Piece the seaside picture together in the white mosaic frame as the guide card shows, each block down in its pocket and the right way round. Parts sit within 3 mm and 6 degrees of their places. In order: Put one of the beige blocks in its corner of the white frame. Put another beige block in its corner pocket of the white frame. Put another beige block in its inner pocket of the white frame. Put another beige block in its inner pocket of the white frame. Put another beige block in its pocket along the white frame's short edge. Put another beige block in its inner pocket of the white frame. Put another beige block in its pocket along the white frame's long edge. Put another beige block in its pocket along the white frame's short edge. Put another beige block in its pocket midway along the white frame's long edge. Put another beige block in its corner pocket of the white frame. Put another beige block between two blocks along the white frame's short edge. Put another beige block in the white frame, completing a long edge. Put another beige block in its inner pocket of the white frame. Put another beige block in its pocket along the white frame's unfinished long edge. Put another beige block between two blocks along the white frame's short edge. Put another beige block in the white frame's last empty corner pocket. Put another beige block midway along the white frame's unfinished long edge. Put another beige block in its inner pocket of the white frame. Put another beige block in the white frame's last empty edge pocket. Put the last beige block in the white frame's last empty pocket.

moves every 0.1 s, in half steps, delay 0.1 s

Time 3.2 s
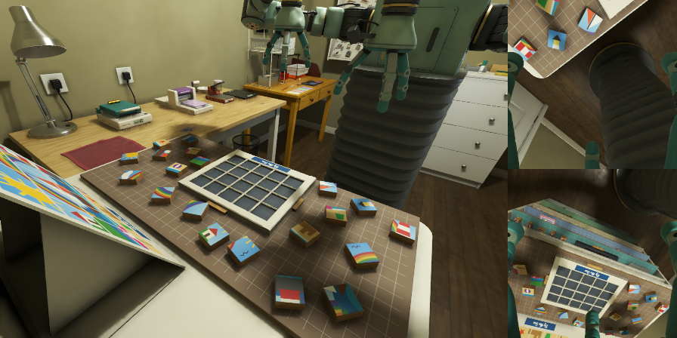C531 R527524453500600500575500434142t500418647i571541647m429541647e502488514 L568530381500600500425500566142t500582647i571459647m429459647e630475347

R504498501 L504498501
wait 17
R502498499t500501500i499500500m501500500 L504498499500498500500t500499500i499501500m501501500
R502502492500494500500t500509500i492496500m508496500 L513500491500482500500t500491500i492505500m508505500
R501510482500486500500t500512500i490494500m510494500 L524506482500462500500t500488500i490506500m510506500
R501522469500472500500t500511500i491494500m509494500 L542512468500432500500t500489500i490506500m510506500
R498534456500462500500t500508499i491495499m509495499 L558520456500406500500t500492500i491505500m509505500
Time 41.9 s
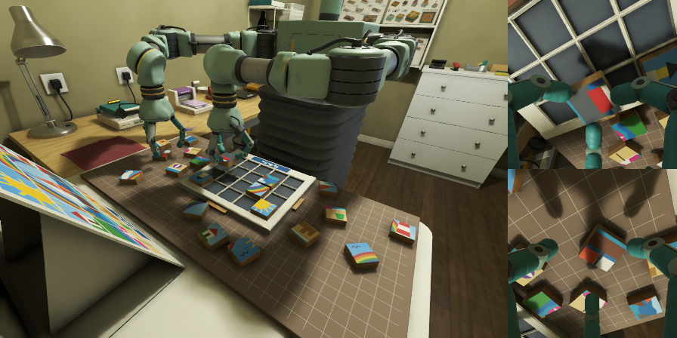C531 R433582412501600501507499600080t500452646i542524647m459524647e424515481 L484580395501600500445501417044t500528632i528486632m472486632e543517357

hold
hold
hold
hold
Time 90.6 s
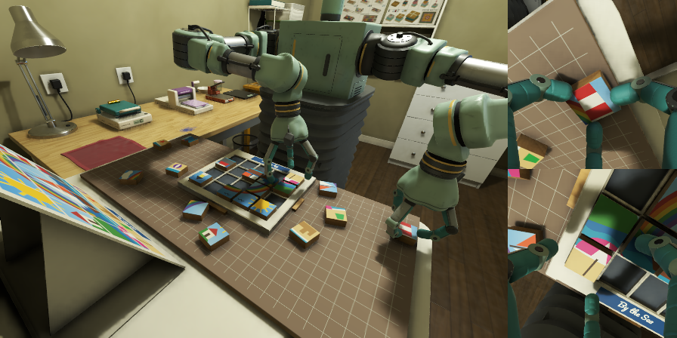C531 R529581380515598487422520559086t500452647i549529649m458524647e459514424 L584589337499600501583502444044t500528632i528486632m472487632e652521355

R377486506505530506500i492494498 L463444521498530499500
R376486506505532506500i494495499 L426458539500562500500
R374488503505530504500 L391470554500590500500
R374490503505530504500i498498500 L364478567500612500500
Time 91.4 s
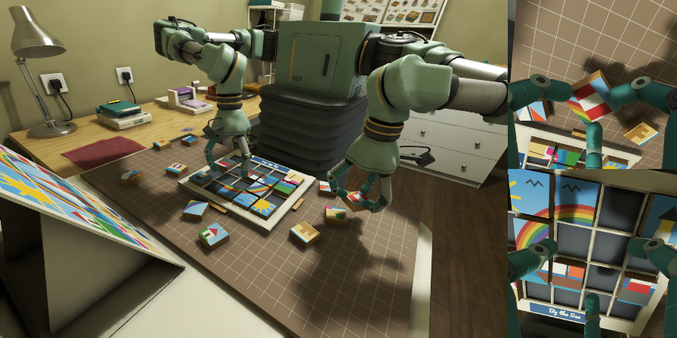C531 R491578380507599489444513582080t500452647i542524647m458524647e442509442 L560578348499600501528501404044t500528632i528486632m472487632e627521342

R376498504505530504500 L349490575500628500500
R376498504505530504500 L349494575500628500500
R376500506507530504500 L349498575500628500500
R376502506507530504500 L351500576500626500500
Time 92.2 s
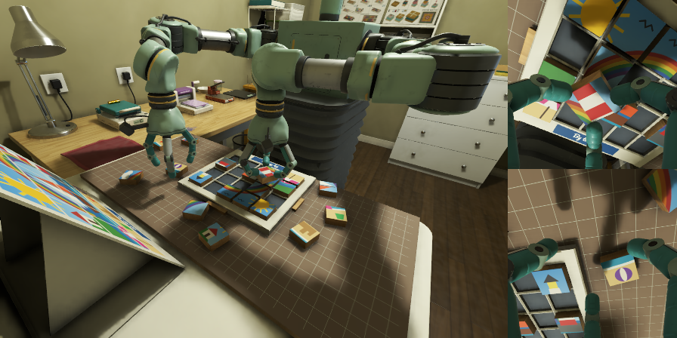C531 R448579381501600496476504597080t500452647i542524647m458524647e435508452 L508577373502600500406502465044t500528632i528486632m472487632e570513342

R378508504506530502500 L352510572499626502500
R393512503506526502500 L371514565499612502500i487504494
R414516502506522502500 L398518552499590502500
R447516503 L436514534499560502500
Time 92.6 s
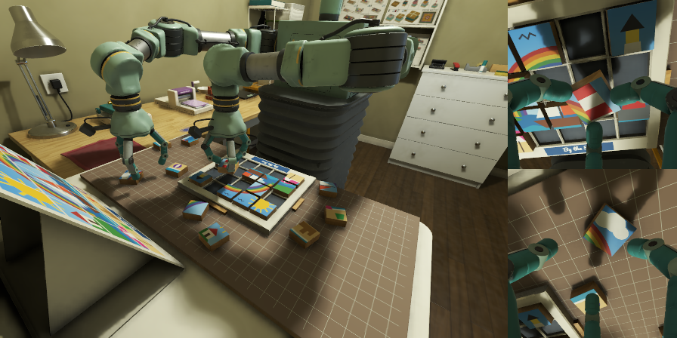C531 R428581381501600500493500600080t500452647i542524647m458524647e436509451 L484579384502600499406502534044t500528632i528486632m472487632e546510355

R475508501 L468508518
hold
hold
hold
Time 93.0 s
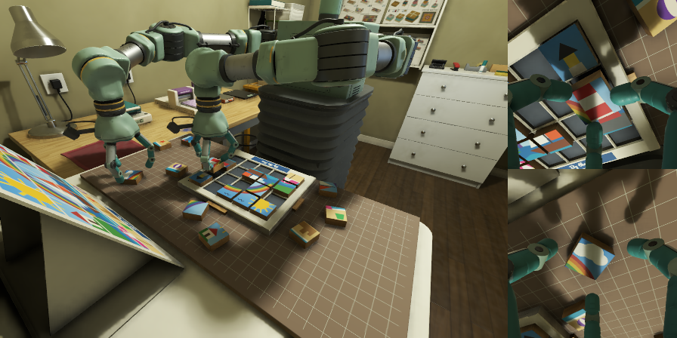C531 R421583381501600501499499600080t500452647i542524647m458524647e437511448 L475582388501600498418502557044t500528632i528486632m472487632e538510361

hold
hold
L504498499
R506496500 L507498498
hold
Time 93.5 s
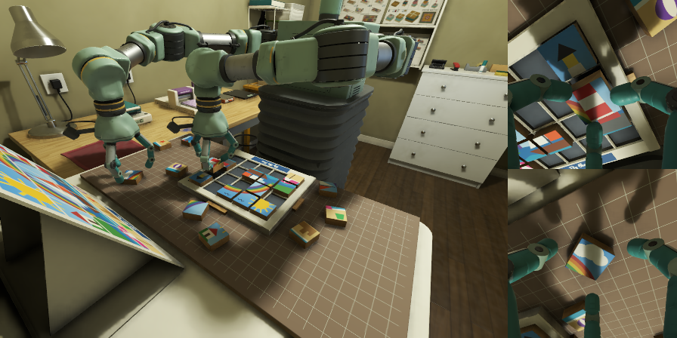C531 R421583381500600501499499600080t500452647i542524647m458524647e437511448 L475582388501600498418502557044t500528632i528486632m472487632e538510361

hold
hold
hold
R506514500499502502500t500506497i495497498m505497498 L503506503502504499500
R507530498499504502500t500511492i490494491m510494491 L503516505502506499500m512505494
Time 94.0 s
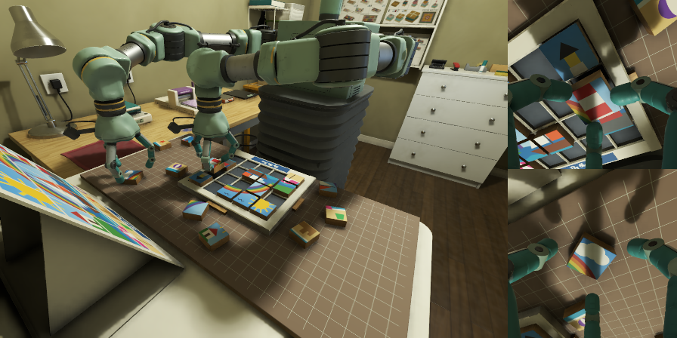C531 R421583381500600501499499600080t500452647i542524647m458524647e437511448 L476582388501600498418502557044t500528632i528486632m472487632e539510360

R509536498t500512490i490494490m510494490 L505522506
R506530500t500511488i491494488m510495488 L503520503
R504516501t500507497i497498500m503498500 L504516501
Rt500498502i498499497m502499497 L504512501
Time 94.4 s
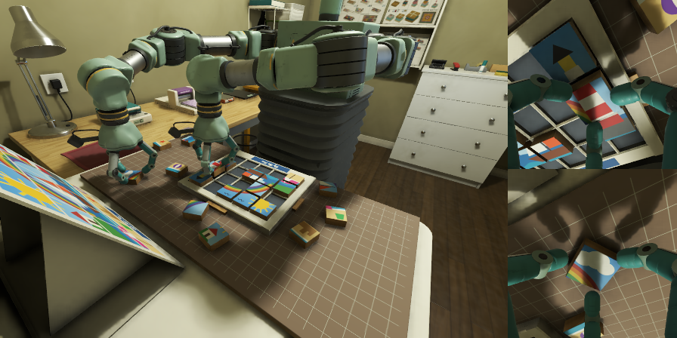C531 R422589380500600501500499600051t500467635i529517636m471517635e438514447 L476585388502600499419502559044t500528632i528486632m472487632e538512361

Rt500498501i498499497m501499497
Rt500499498i498499495
Rt500502495i502501501m498501501
Rt500503499i498499500m503499500
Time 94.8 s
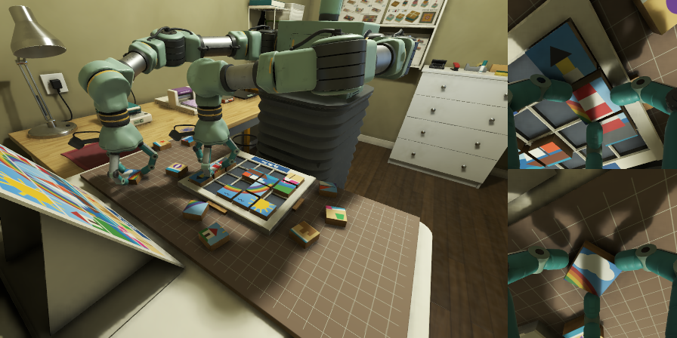C531 R421589380500600501500499600051t500466635i529516633m471516633e438515447 L476587388502600499419502559044t500528632i528486632m472487632e538513361

Rt500503502i493496498m508496498
Rt500507500i487493493m513493493
Rt500503500i493496496m507496496 Lt500498499i493502497m506502497
Rt500502499i492498496m508498496 L502498501t500500499i499500500m501500500
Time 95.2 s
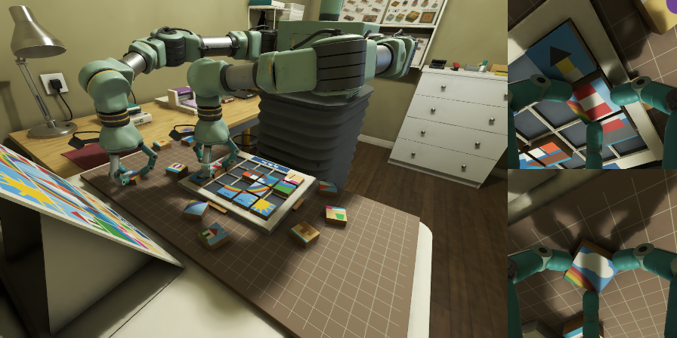C531 R421589380500600501500499600045t500470635i528514634m473513633e438515447 L476587388502600499419502559044t500528632i528486632m472487632e538513361

Rt500502499i491498496m509498496 L502496501t500502500i501499501m499499501
Ri490497495m510497495 L502492501t500503500i503498503m497499503
Rt500504499i489497495 L504480501t500504502i504498505m496498504
Rm511496494 L504466501t500506506i508495510m493495509
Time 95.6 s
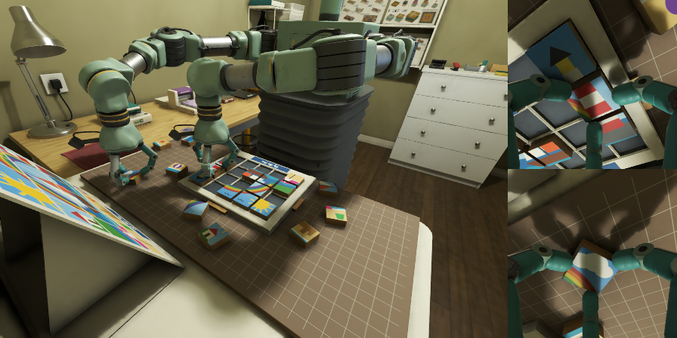C531 R422589380500600501500499600045t500470635i528513633m472513633e438515447 L476587388502600499419502559046t500529631i528486633m472486633e538513361

Rt500505498i488496494m512496494 L513462498500506500500t500515514i514491512m490493510
R504492501 L533468495500514500500t500515513i510492509m492493509
R504478501 L563478489500526500500m494494505
R504456501 L599480483500540500500i500499501m497497503e574484444
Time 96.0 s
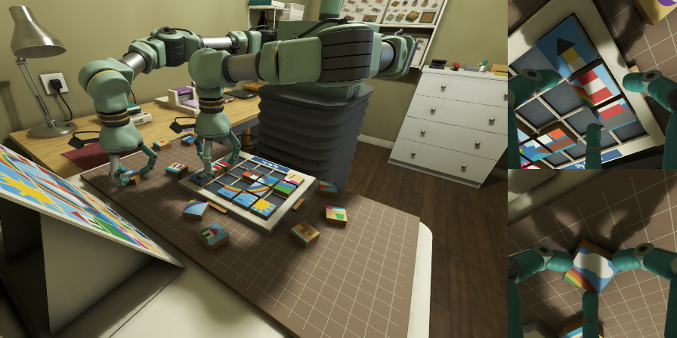C531 R421589380500600501501499600045t500471635i528513633m472513633e438515447 L478581388502600499422502562076t500545645i542477646m461479645e539510360

R515442500502494501500i487496494 L623482477500552500500i499500500e594482435
R535440495502486501500 L638482475500558500500t500501500e609482432
R567450490502470501500 L643484474500562500500t500501500
R603462484500452500500 L643490474500562500500
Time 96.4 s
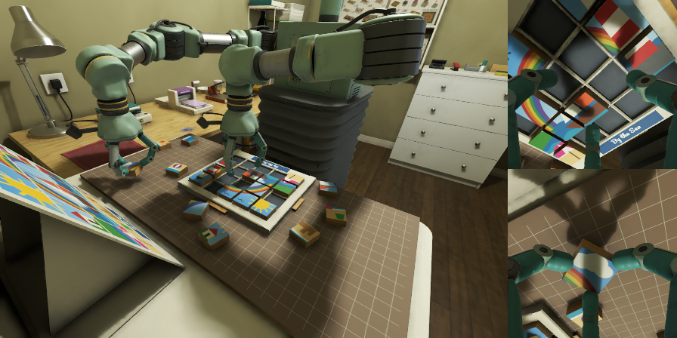C531 R423582380500600502498498600045t500471635i528513633m472513633e437511448 L494579385501600499438502579080t500547647i542476647m458476647e553506350

R629476479501440498500e515488477 L643494474501562498500
R644482477501432498500 L643498474501560498500
R648490476501430498500m513497494 L642502476501560498500
R648496478500430500500 L642506476500560500500
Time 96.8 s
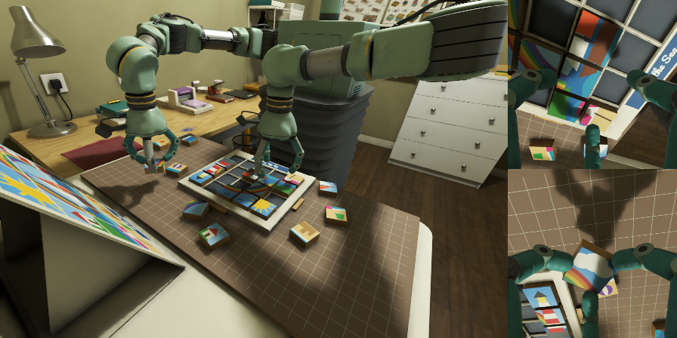C531 R443577376499600502465498594045t500471635i528513633m472513633e439507446 L520578380500600498472502596080t500548647i542476647m458476647e572503342

R648502476500430500500t500504499 L642510476500562500500
R648508476501430498500 L642512476501562498500
R635516479501436498500 L629516479501556498500
R611522484501448498500i487497494 L604520484501544498500
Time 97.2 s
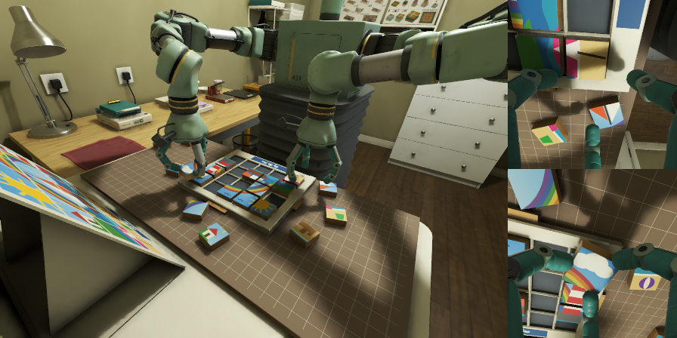C531 R467578372499600501432498573045t500471635i528513633m473514633e444505439 L542580376499600498507502600080t500548647i542476647m458476647e594501338

R576520491500464500500 L569520491500530500500
R540512497 L536512498
hold
R503500505499498498500
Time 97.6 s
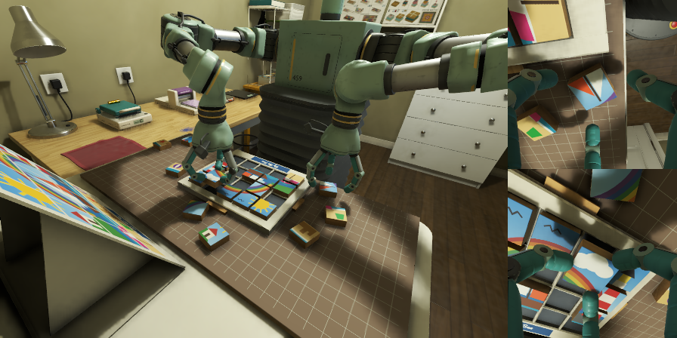C531 R480581371498600501418498558045t500471635i528514633m473514633e450507432 L554583375499600499523501597080t500548647i542476647m458476647e609502339

R499498504
L501498502
R499498502500500500500 L501502502t500496500i496502500m504502500
R497506503 L501516502501500498500t500490493i490506491m511506490
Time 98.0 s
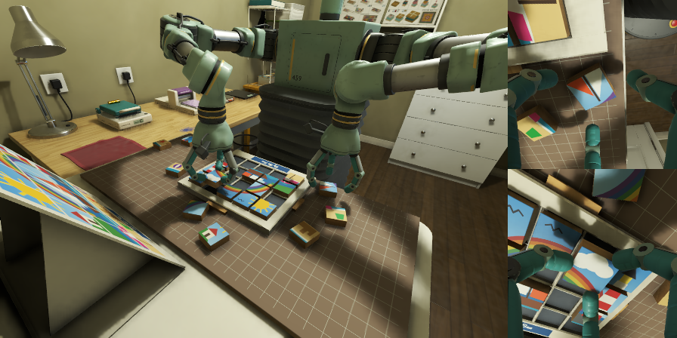C531 R480582371499600501418499557045t500471635i528514633m473514633e450507432 L554583375499600499523501597080t500548647i542476647m458476647e609502339

R494516505 L499530504t500488490i490506490
R494520505 L499534504t500488487i490506487m510506487
R495520503m513497494 L498528501t500492495i498501500m501501500
R497516503i486497494 L499516502498502499500t500497501i495503500m505503500
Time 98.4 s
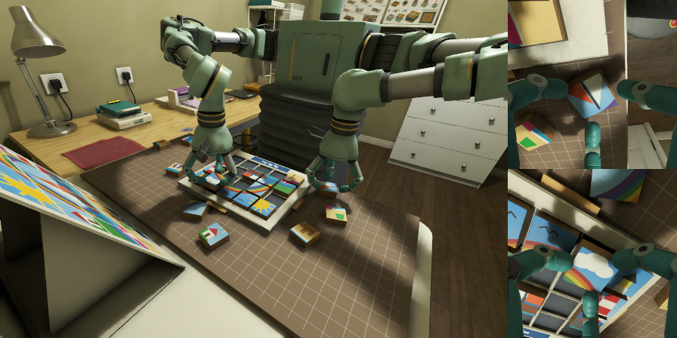C531 R479584371499600501418498557045t500471635i528514633m473514633e450509432 L554588375500600499524501597052t500534636i530483635m471483635e608504338

R499512502 Lt500502502i498501497m501500497
R501506504 Lt500502499m502501495
Lt500500495i503498501m497497501
Lt500498498i498500501m502500501
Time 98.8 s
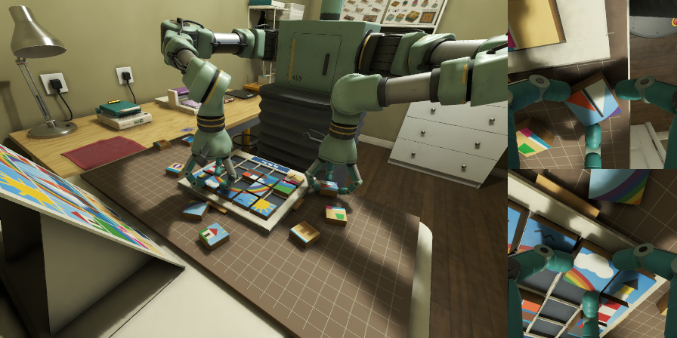C531 R479586371499600501418498557045t500471635i528514633m472514633e450510432 L554589375500600498524501597051t500534636i529484634m471484634e607506338

Lt500496500i493503499m507504499
Rt500503499 Lt500492498i486508492m514508492
hold
hold
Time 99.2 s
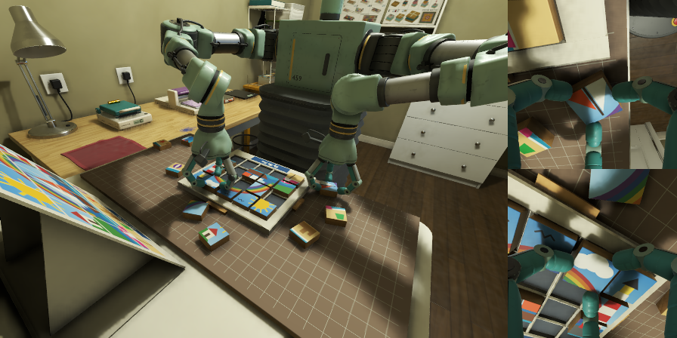C531 R479586371499600501418499557045t500471635i528514633m472514633e450510432 L554589375500600498524501597045t500529634i528486634m472486635e607506338

L499498504i489504495m511504495
L496498505t500496499i489503495m510503496
Lt500498500i492501497m508501497
Lt500500501i494500498m505499498
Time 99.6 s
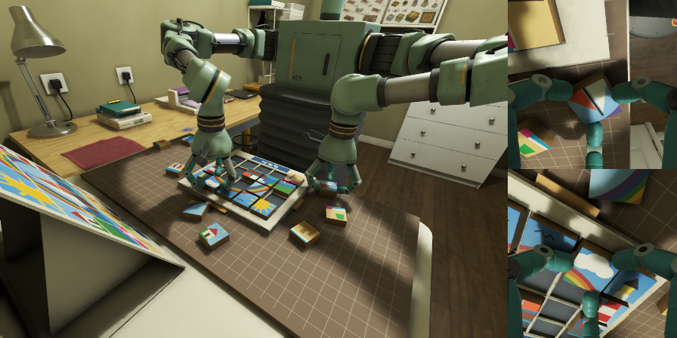C531 R479586371499600501418499557045t500471635i528514633m472514633e450510432 L554590375500600498524501597045t500529634i528486634m472487634e607506338

Lt500502501i496499499m504498499
Ri486497493m514498493 Li497499499m503498499
Lt500503500i498499499m502498499
Lt500502500i499499499m501499499
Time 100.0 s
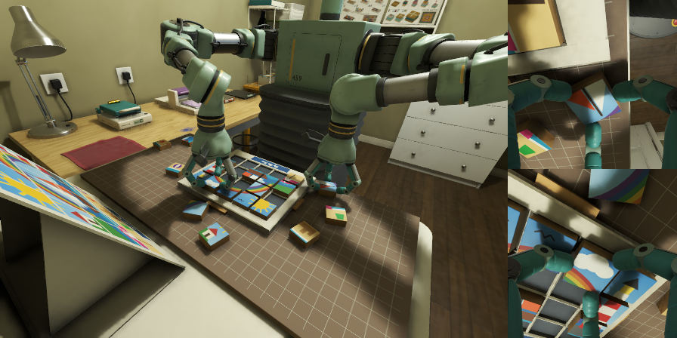C531 R479586371499600501418499557045t500471634i528514633m472514633e450510432 L553590375500600498524501597047t500531635i528485634m472485634e607506338

Ri488496494m512496494 Lt500501498i500499498m500499498
Rt500501500i494499498m506499498
Rt500499500i500500501m499500500
R499496502t500498500i501501502m498501500 Li499500499m501500499
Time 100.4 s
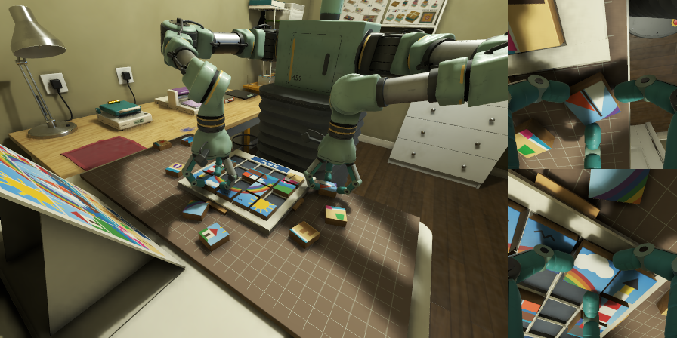C531 R479586371499600501418499557045t500471634i528514633m473514633e450510432 L553590375500600498524501597049t500532634i528484633m472484633e607506338

R499490502t500496500i503501504m497501502
R499478502t500495501i504502506m496502505
R501462502t500493505i506504508m494504508
R501462502t500494506i503503504m496503506 Lm502500500
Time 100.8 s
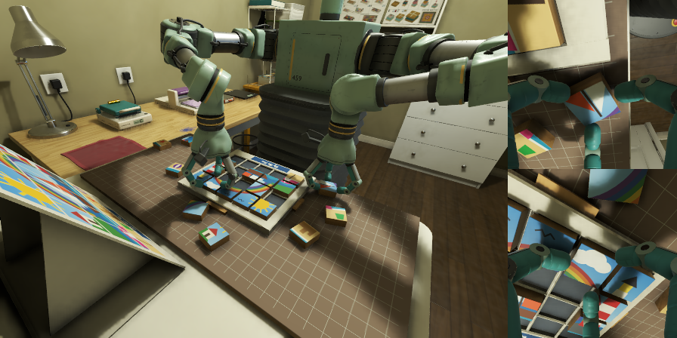C531 R479585371499600501418498557051t500468634i531516637m470516635e450510432 L553590375500600498524501597049t500532633i528484632m472484632e607506338

Ri501502501m499502503 Li498500500
Rt500497502i499501498
Rt500499500
Rt500501499 Li498500499
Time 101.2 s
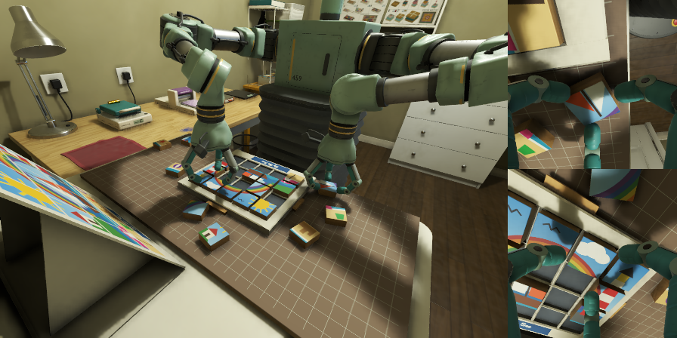C531 R479581371499600501418498557060t500462640i533518641m466519641e450507433 L553590375500600498524501597049t500532633i528484633m472484633e607506338

Rt500501500
Rt500499500
Rt500499500
R499498504
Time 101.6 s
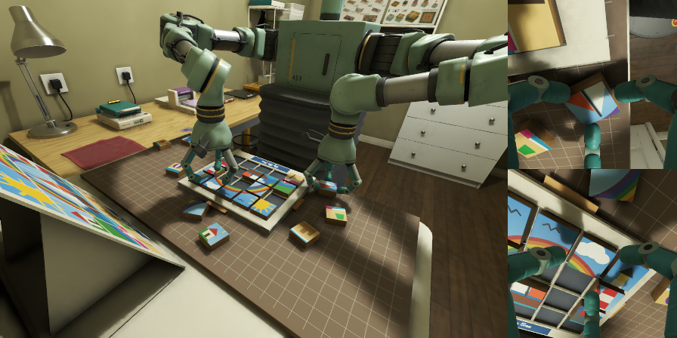C531 R479581371499600501418498557061t500462640i533519640m467519641e450507433 L553590375500600498524501597049t500532633i528484632m472484633e607506338

R498498506 Li498500500m503501500
hold
Lm503501499
Li497500500
hold
